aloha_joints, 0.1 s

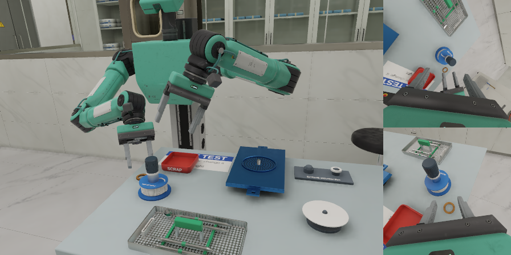R joints 61 3 -62 86 -148 73 34, 688 149 54, 58 39 -72, 56 -83 1, 53. L joints 83 47 -63 82 94 -87 -112, 711 283 193, 22 -39 -90, 50 -74 44, 86. Torso joints 497. Base. Camera 1339 556 419, -89 -32 -33, -33 94 -5
[1.454, 0.816, -1.098, 1.424, 1.632, -1.523, -1.957, 0.79, 1.059, 0.059, -1.090, 1.501, -2.590, 1.278, 0.595, 0.48, 0.497, 0.000, 0.000, 0.000]

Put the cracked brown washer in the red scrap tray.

[1.433, 0.856, -1.067, 1.460, 1.651, -1.481, -1.936, 0.79, 1.057, 0.061, -1.092, 1.500, -2.588, 1.283, 0.594, 0.48, 0.497, 0.000, 0.000, 0.000]
